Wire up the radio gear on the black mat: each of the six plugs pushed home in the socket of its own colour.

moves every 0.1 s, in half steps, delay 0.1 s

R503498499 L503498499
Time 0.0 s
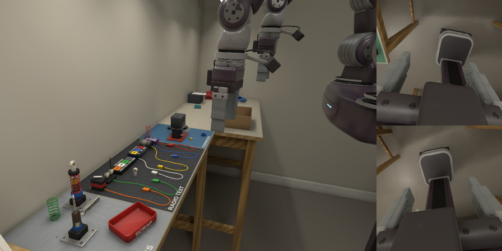C520 R566524444501600500541500591094e618421442 L524543377501600500541500591094e564430365

B504501503
B515503510
B530506518
B542508525
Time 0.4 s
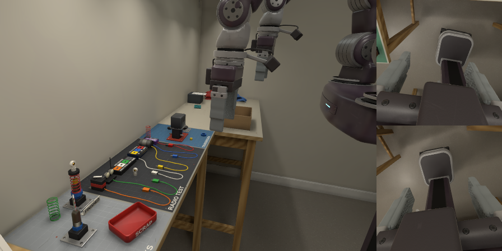C520 R560523443500600500538500592094e610421443 L520542375500600500538500593094e558430365

B549510530
B551511532
B547510530
B539508525
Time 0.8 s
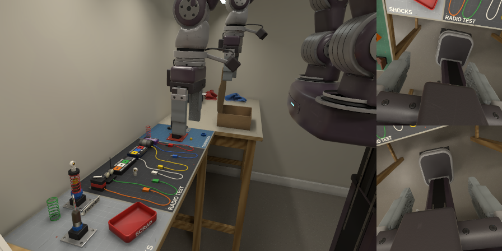C520 R534524442502600500531500595094e589421444 L499543370501600500530500595094e543430363

B527505517
B513502508
hold
hold
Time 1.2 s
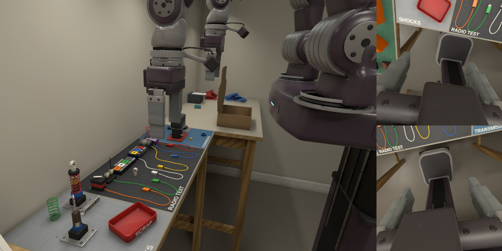C520 R522524439501600500526500596094e575420445 L491543366501600501526499597094e533429360

hold
hold
hold
hold
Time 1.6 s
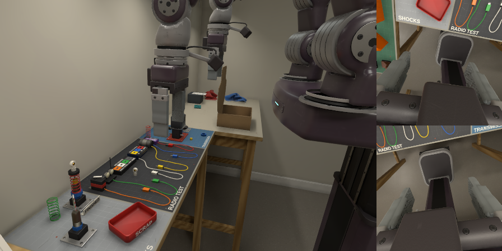C520 R524524439501600500526500596094e575421445 L492543366501600500526499597094e533430361

hold
hold
R508502511 L507498508500504500500
R510506524 L504498518500510500500
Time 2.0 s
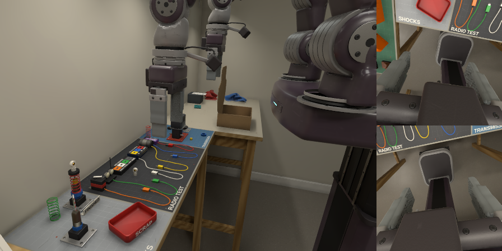C520 R524524440501600500526500596094e575421445 L492543367501600500527499596094e533430361

R515512547 L504500534500520500500
R522518569 L506500551500530500500
R530524594 L509502571500542500500
R540526615502500501500 L509504587502552501500
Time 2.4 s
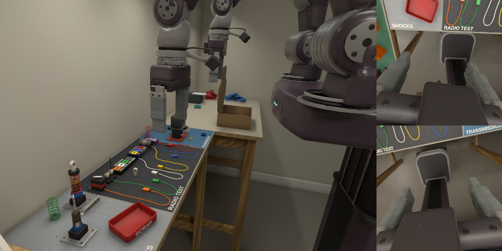C520 R527528451501600499526501596094e575421448 L493543375501600500544500590094e533430364

R546526628 L510510599502560501500
R546524632 L511514604502564501500
R547522635 L508516607502566501500
R547520635 L505518608502566501476
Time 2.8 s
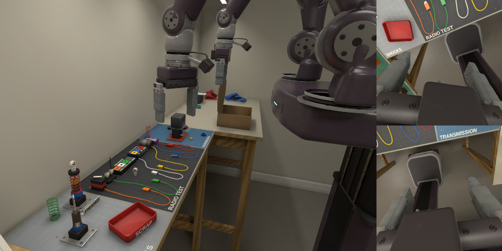C520 R537534483500600498526502596094e575423461 L495546400500600500583500556094e532434379

R546516632 L503522607502566505500
R544510627 L501524606501566510500
R542506614 L500528605501566514500
R537504598 L498530604501566519500
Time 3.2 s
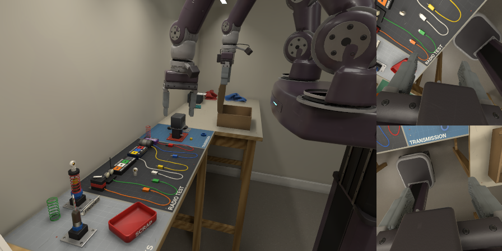C520 R545537507500600498527502596094e574426472 L495551421496600500599504515070e531439389

R528500577504500500500 L494534602500566525500
R522498560 L490536602498566529500
R515498540 L488538601493564533500
R509498521 L487540598491564538500
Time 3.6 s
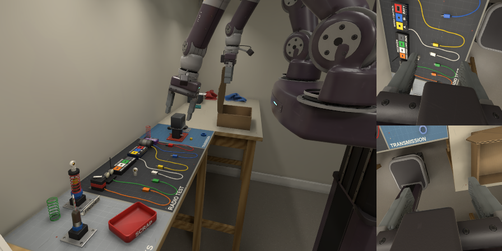C520 R550538523499600499526501596094e576429482 L494559444478597503591522466070e533449403

R504498509503500499500 L488544594487562541500
L486544588482560541500
L483544577477560542500
L481542567472558542500
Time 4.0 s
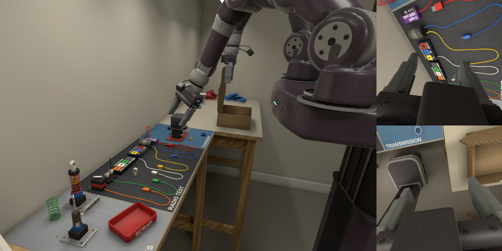C520 R551538525500600500526500596094e576430483 L491570464453588507557536426070e538464417

L484542555470554543500
L483538543467552544500
L484534533464546540500
L485530524466540536500
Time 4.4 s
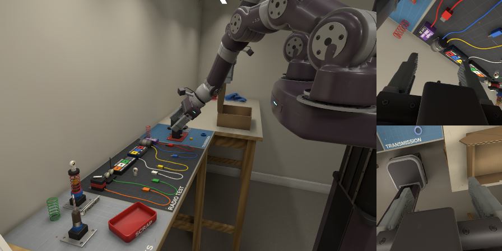C520 R551538525500600500526500596094e576430483 L487579475432572510512525404070e543483425

L488526514469530531500
L491522509475522525500
L493514501484516516500
L495506497492510511500
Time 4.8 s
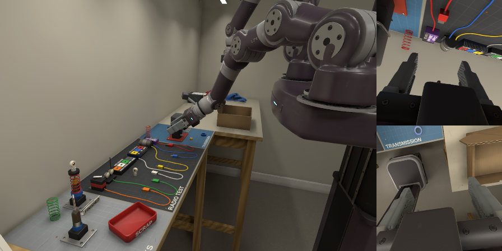C520 R551538525500600500526500596094e576430483 L485585479421560512488503401070e546497428

L497502496
L501500498499502502500
L501498498
hold
hold
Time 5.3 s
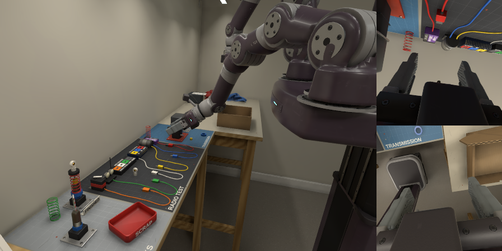C520 R551538525500600500526500596094e576430483 L484586479419557513485500401070e546500428

hold
R503496495 L502496496
R504494493 L503496495
hold
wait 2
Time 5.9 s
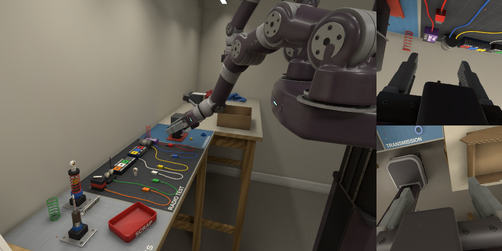C520 R551537525500600500526500596094e576430483 L484585478419557513484500401070e546499428

L502512501500502500460
L504530505502504501460
L508542507502506501460
L507548508503508499488
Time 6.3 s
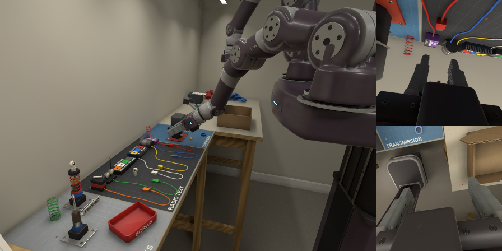C520 R551537525500600500526500596094e576430483 L484590479419557514483500401025e546503428

L506548506
L504544502500504500500
L503536499
L501528498
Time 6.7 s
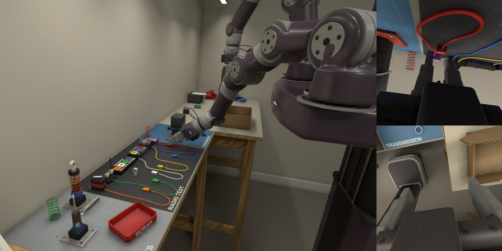C520 R551537525500600500526500596094e576430483 L485602481420557517479500402022e547517427

L501520498
L502514496
L502508496
hold
